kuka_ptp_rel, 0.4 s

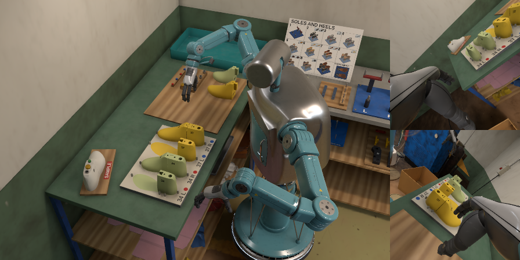R joints 56 105 -41 126 122 -55 -34, 376 -346 992, 0 1 -100, 60 80 1, 79, tips 15 -1 125, 21 94 125, 4 94 126. L joints 32 80 -3 121 89 -74 4, 449 350 997, 0 0 -100, -87 50 0, 96, tips 15 12 123, 21 -106 124, 4 -106 125. Torso joints 235. Base. Camera 706 1260 2246, -15 -72 -67, -97 23 -3

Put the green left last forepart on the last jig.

R: PTP_REL {A1 9.03, A2 13.46, A3 -16.46, A4 -6.95, A5 14.05, A6 -5.09, A7 -25.20}
R: GRIP(79.6)
L: PTP_REL {A1 -0.04, A2 0.03, A3 0.05, A4 0.00, A5 0.04, A6 0.01, A7 -0.01}
